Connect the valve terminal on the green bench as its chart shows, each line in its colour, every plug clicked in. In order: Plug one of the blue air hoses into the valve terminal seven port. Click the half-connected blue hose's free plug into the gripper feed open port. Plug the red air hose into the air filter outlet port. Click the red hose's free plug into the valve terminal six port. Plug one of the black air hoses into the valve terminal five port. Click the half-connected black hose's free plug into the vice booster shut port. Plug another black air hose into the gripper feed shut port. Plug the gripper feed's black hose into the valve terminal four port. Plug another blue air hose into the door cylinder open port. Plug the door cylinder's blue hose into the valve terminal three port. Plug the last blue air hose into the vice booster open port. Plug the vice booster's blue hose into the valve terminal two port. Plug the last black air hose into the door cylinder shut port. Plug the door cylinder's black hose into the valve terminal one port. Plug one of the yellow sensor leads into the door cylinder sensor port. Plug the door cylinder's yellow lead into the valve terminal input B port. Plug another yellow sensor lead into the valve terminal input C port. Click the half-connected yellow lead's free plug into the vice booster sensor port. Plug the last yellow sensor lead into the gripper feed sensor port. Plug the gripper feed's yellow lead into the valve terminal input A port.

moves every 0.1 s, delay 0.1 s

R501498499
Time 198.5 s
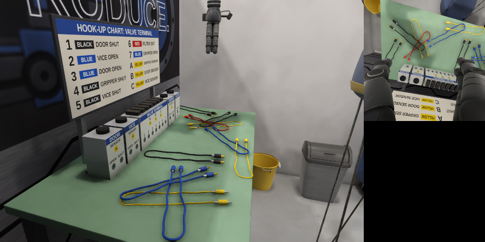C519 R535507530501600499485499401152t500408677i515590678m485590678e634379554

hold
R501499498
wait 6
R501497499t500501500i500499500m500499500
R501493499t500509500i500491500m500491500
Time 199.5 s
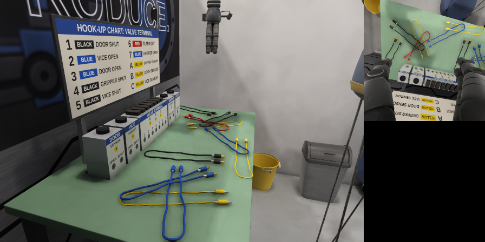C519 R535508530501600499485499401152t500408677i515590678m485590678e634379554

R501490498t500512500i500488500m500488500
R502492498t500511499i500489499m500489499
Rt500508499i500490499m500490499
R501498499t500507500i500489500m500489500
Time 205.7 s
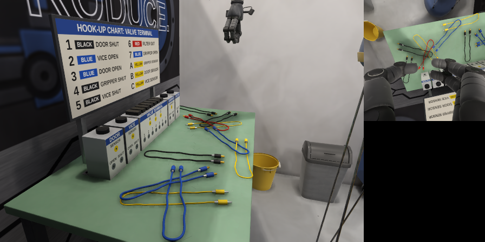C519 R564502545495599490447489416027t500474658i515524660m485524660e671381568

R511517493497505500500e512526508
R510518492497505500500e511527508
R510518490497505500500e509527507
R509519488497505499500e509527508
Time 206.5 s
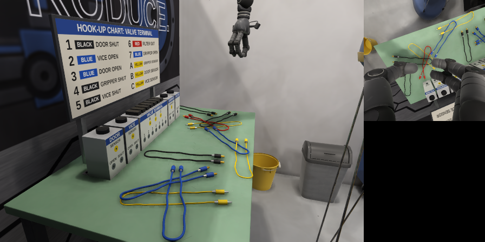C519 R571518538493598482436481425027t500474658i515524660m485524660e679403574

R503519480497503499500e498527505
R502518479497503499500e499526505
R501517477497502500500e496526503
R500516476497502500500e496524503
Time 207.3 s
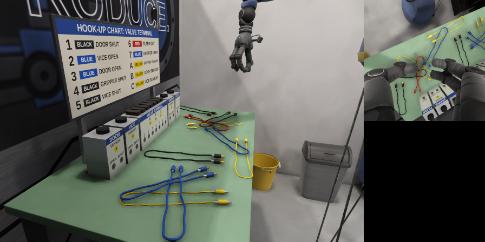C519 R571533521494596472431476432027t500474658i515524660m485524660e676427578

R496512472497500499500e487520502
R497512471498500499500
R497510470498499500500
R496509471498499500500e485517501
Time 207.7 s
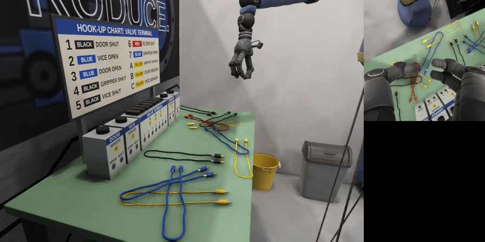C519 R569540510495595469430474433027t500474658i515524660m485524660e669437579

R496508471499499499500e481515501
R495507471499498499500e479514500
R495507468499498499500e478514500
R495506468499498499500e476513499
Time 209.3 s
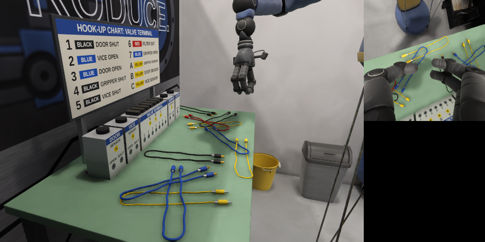C519 R563549469502595470439478424027t500474658i515524660m485524660e628452576

R499498487503497500500e479493495
R500498488503497500500e480491495
R501497490503497500500e484492496
R501497491504498501500e483491495
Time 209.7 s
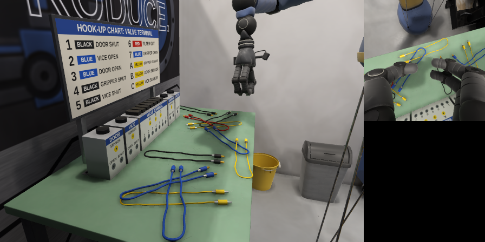C519 R562549464503597475442481421027t500474658i515524660m485524660e617449573

R500497493504498501500e485490496
R500498493504498500500e484489496
R500498494504498500500e485489496
R501497495504498501500e486488495
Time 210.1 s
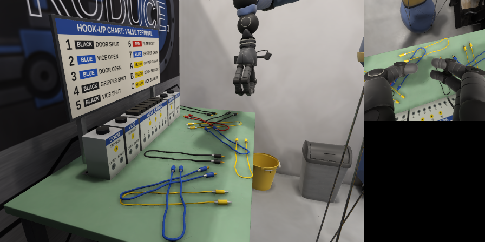C519 R562548461503598480445485418027t500474658i515524660m485524660e609445571

R501496497504498501500e489489496
R501496497504498500500e489491496
R501497498504498500500e488490495
R500498498504498501500e491488496
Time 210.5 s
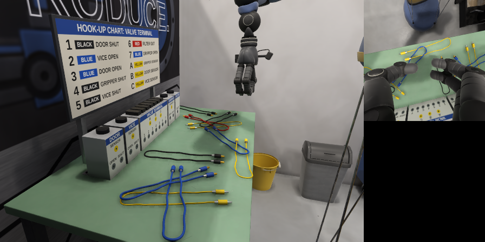C519 R562547460503599485447489416027t500474658i515524660m485524660e601440568

R500497499503498501500
R500495499503499501500e493489498
R502498500504499501500e492488496
R500496500504499501500
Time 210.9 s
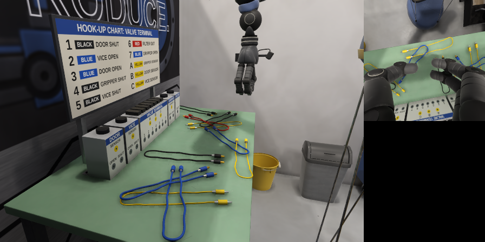C519 R562547461503599489449492414027t500474658i515524660m485524660e596436566

R500495500503499500500e495490497
R501497500503499500500e496491498
R501497501503499501500e497492498
R501497501e499492498
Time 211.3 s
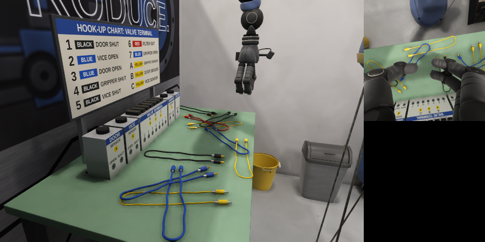C519 R562546462501600495451496413027t500474658i515524660m485524660e592431564

R500497501502499500500e498492498
R501498500502499500500e498495498
R500497500502500501500e500494500
R501498500502500501500
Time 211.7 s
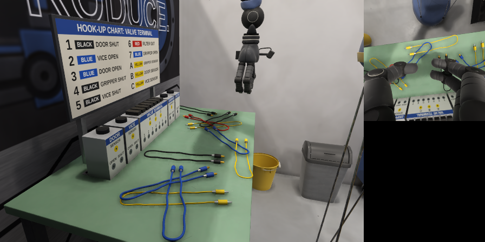C519 R562545463501600498452498412027t500474658i515524660m485524660e589427562

R501497500
hold
R501498500501500500500
hold
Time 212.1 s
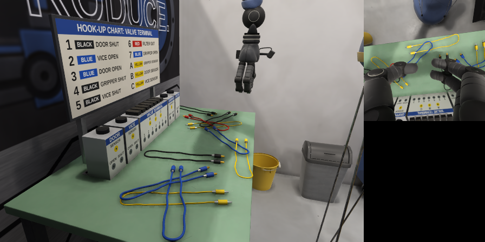C519 R562545463500600499452499412027t500474658i515524660m485524660e588426561

hold
hold
B501497503
B503489512
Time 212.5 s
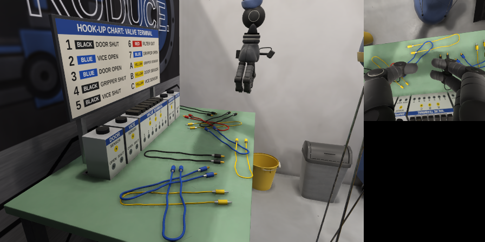C519 R562545463500600500452500412027t500474658i515524660m485524660e588426561

B506479523
B508470532
B510465538
B511463540
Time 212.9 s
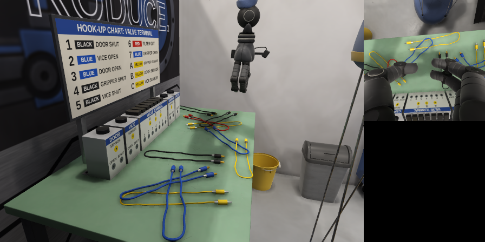C519 R556545465500600500457500410027t500474658i515524660m485524660e577426565

B510466537
B508472530
B505481520
hold
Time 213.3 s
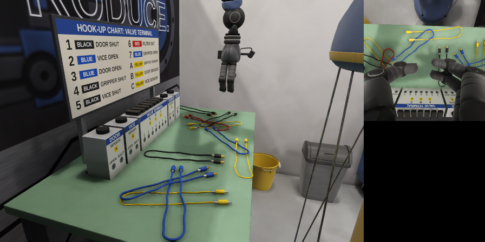C519 R545545468500600500467500406027t500474658i515524660m485524660e554426568

hold
hold
hold
hold
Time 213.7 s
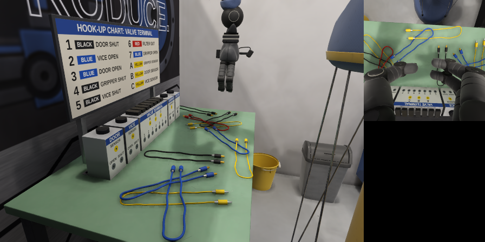C519 R544544467500600500469500405027t500474658i515524660m485524660e551425568

hold
hold
hold
hold
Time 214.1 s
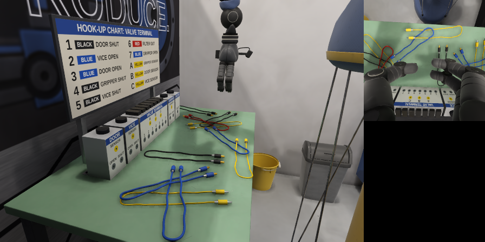C519 R543545468500600500468500405027t500474658i515524660m485524660e552426569

R500506507
R497516518501502500500
R495527531502507499500
R493535539503511499500
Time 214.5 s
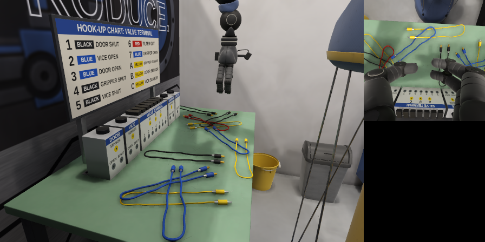C519 R543547470500600500468500405027t500474658i515524660m485524660e555428571

R491541545504516499500e529520521
R490544549505520499500e526517519
R490545550505521498500e523517514
R490545550505521497500e520518512
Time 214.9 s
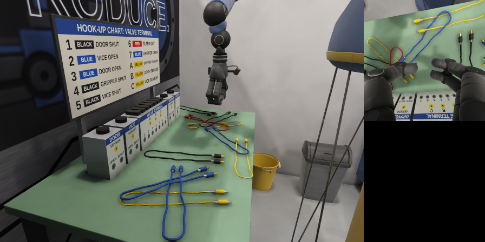C519 R539565490504600505448506415027t500474658i515524660m485524660e565436579

R491544548505520498500e517516511
R492542545504517498500e513515507
R494538535503512499500e508515504
R495533524502507500500e503512501
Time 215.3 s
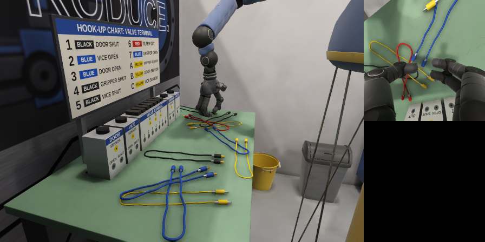C519 R535585511511599509427514434027t500474658i515524660m485524660e571443582

R498526511
R500519503
R501510499500500501500
hold
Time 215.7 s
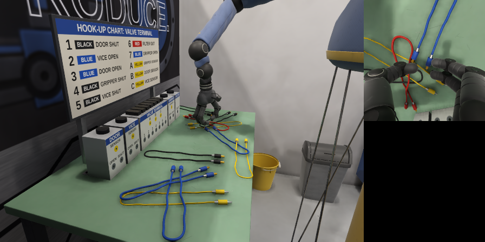C519 R533597518513599510423516439027t500474658i515524660m485524660e570448581

hold
hold
R501504496503504502500
R500511492505508504500
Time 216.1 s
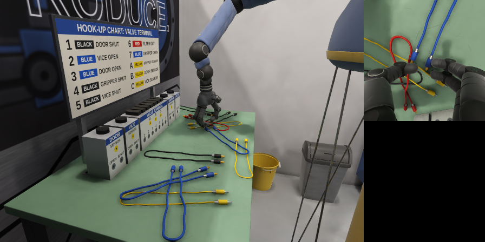C519 R533598518512599510423516439027t500474658i515524660m485524660e571448581

R499516491504507503500
R499516493502504502500
R501514496501502501500
R501510498
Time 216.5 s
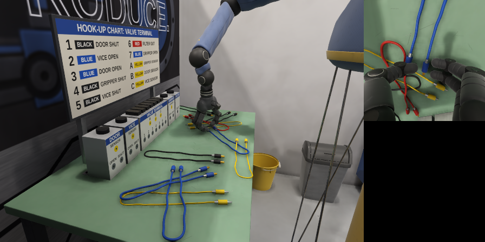C519 R533604515510599514417516447027t500474658i515524660m485524660e566452578

R501505499
hold
Ri500501502
Rt500500501
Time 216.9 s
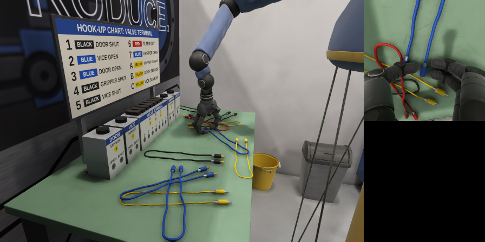C519 R532607515509599514416515447027t500475658i515524659m485524660e565454577

Rt500504501i500498502m500496501
Rt500505500i500496501
Rm500495500
Rt500504500i500496501m500495500
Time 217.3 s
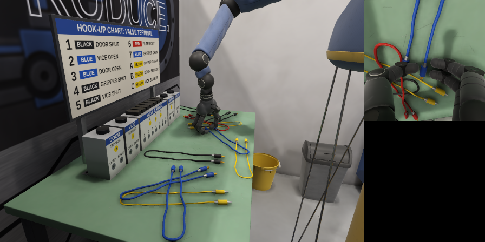C519 R532607515509599514416515447022t500477659i515522659m485522660e565454577

Ri500496501m500495500
Ri500496501m500495500
Rt500504500i500495500m500495500
Rt500504500i500495500m500495500
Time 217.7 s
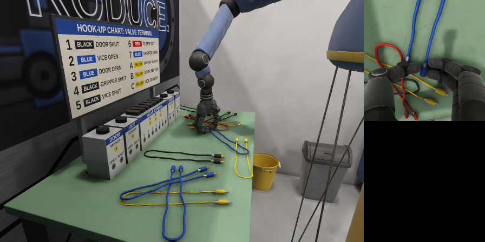C519 R532607515510599514416516447013t500480659i515517660m485516660e564454577

Rt500504500i500495500m500495500
Rt500499500i500495500m500500499
Ri500495500
Rt500504498i500497498m500496498
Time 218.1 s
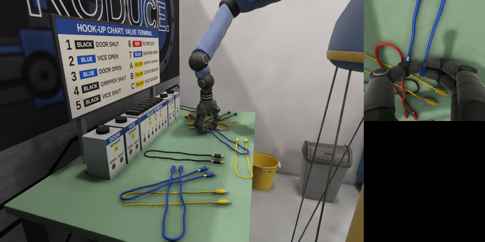C519 R532607515510599514417516447008t500482659i515513661m485513661e564454577

R502499500m500496499e500499500
R502495500e501497501
R502490499e503496502
R501479499e506490505
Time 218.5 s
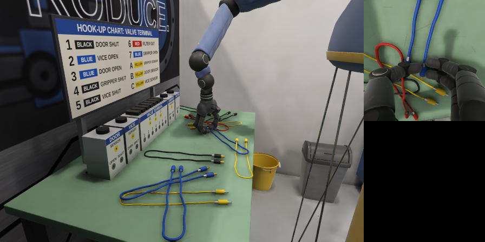C519 R533607515510599514416516447007t500482659i515512660m485513660e564453577

R501470499
R501468499t500505498m500495498
R501472499
R501483499t500506497i500496498
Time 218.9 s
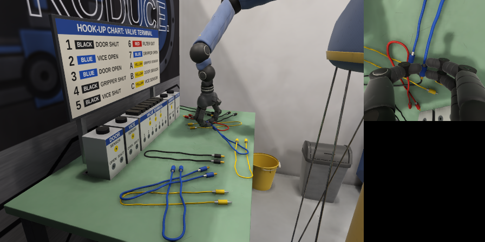C519 R533598515509599514416515447007t500483659i515512660m485513660e568448580

Rm500494497
hold
Rt500507496i500495497m500493496
hold
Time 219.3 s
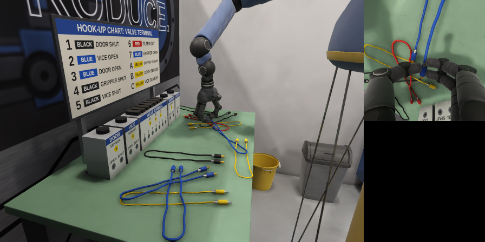C519 R533593515509599514416515447007t500483659i515512660m485513661e568447580

hold
Rt500508496i500494497m500492496
hold
Rt500509495i500493497m500491496
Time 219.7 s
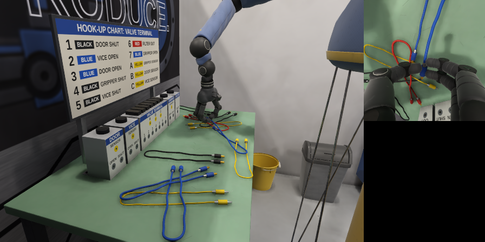C519 R533593515509599514416515447007t500483659i515512660m485513661e568447580

hold
Rt500510494i500493496m500490495
hold
Rt500512493i500492495m500489494
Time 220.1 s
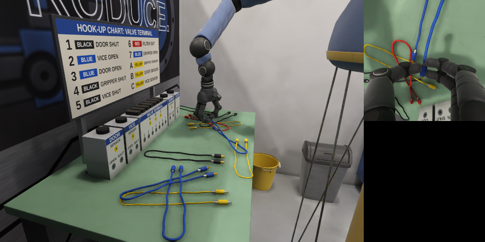C519 R533593515509599514416516447006t500483659i515511660m485513661e568447580

hold
hold
hold
Rt500513492i500490495m500487493
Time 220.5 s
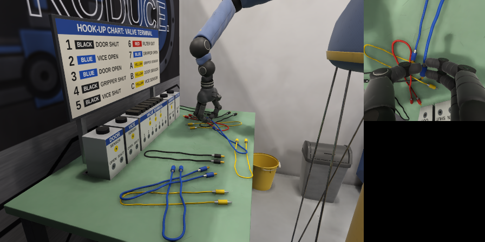C519 R533593515509599514416516447006t500483659i515511660m485513661e568447580

hold
R498496499500498501500t500514492
R490492500500494501500
R479487501499487502500t500515491i500489494m500486493
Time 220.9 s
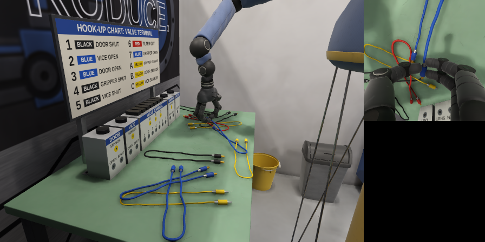C519 R533593515509599514417515447006t500483659i515510660m485513661e568447580

R465485502498476504500e503490503
R455485504496466506500t500516490i500488493m500485492e508487506
R451492504495463506500
R453499505495464505500t500517489i500487493m500484491
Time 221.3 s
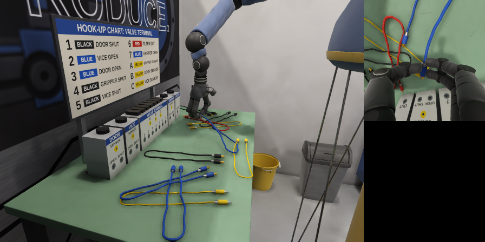C519 R521588516501599513432511427005t500484659i515510660m485513661e569442581

R458507506496472504500
R462515505496482503500t500518488i500487492m500483490e493505495
R470523504498491502500
R477526504
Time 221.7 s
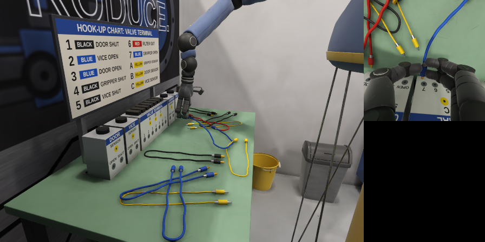C519 R499591519491600503474501403005t500484659i515510660m485513661e568443581

R484520504t500520487i500486491m500482489
R487510504
R493502503
Rt500521486i500485491m500481489
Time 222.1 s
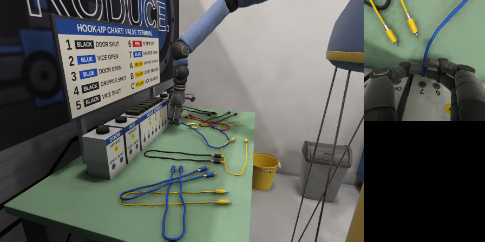C519 R490599521490600503477500403005t500484659i515510660m485513661e563447577

hold
Rt500522485i500484490m500480488
hold
hold
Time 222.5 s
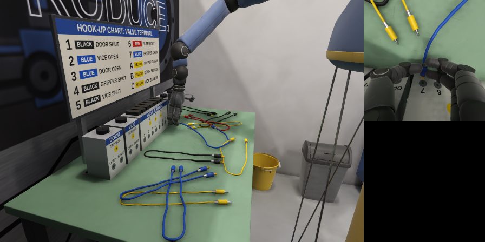C519 R490599521490599503477500403005t500484659i515510660m485513661e563447577

R500498499t500523484i500483489m500478487
hold
R500498499
hold
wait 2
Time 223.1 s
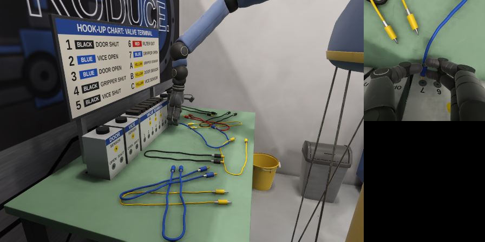C519 R490599521490599503476500403005t500484659i515510660m485513662e563447577

R497495499500502501500
R493493499500503501500
R493495499
R496499499500501500500
R498500500
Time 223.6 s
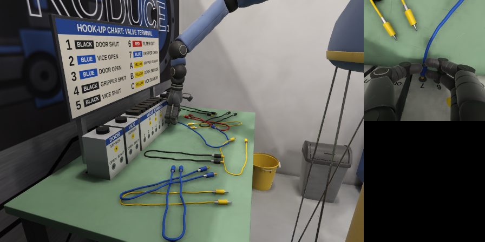C519 R487598521489599503474500404005t500484659i515510660m485513662e562447576

R498500500
R498499500
R498498500
R497498500
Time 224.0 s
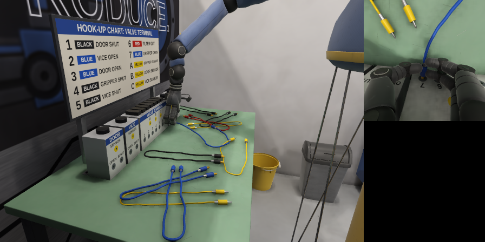C519 R486599521489599503473500404005t500484659i515510660m485513662e561447576

R496498501
R496498501
R497498500
hold
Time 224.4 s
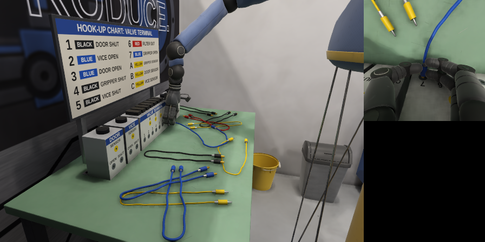C519 R485599522489599503473500404005t500484659i515510660m485513662e561447575

hold
hold
R497498500e496500497
R493498501e493499495
R491498502
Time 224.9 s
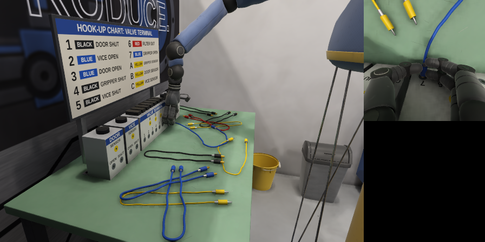C519 R484599522489599503473500404005t500484659i515510660m485513662e560447575

R490497502
R489497503
R491498502
hold
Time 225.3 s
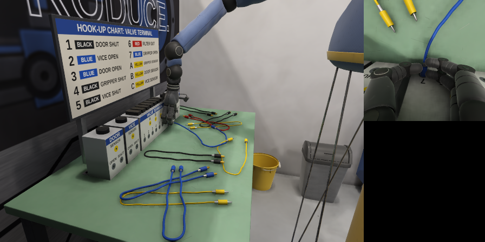C519 R483599522490599503474500404005t500484659i515510660m485513662e559447574

hold
R496498501
R499497499
R500497499
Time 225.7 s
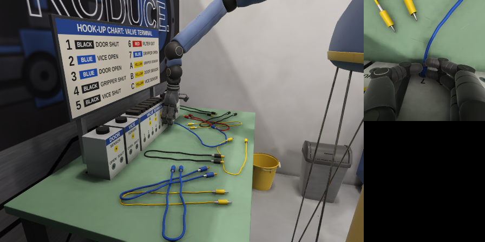C519 R483599522490599503474500404005t500484659i515510660m485513662e559447574

hold
hold
Rt500520486i500485491m500481488
R499498499t500509493i500496495m500492493
Rt500495499i500509499m500506497
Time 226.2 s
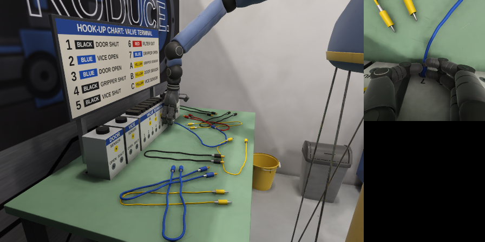C519 R483599522489599503474500404005t500484659i515510660m485513662e560447574

Rt500490499i500514500m500511498
Rt500489500i500514501m500512499
Ri500509501m500511501
Rt500498500i500503500m500508501
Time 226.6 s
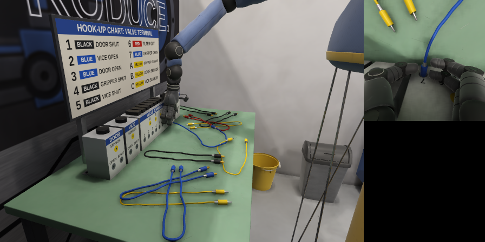C519 R483599522489599503474500404025t500475658i515523660m485522659e560447574

hold
Ri500499500
hold
Rm500500501
hold
R502492499m500499501
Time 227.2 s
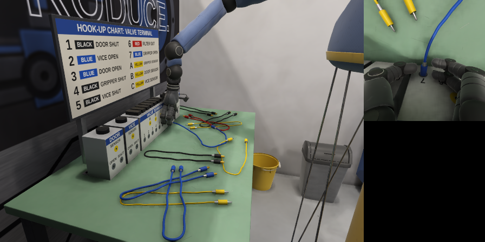C519 R483599522489599503474500404029t500474658i515524660m485528660e560447574

R505482498
R516473497500503500500m500498500
R532469496500507499500m500498500e520486515
R549477498499513498500m500498499
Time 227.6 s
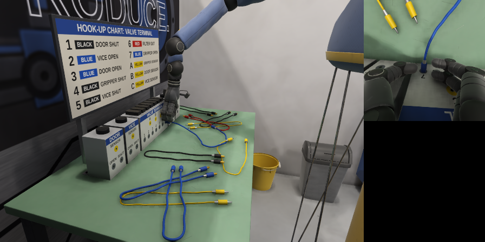C519 R485593522489599503472500404029t500474658i515524660m485527661e563444577

R561489501499520497500
R568499504498525495500e535504520
R570502505497527495500m500499500e538502520
R569503505497526496500e542503520
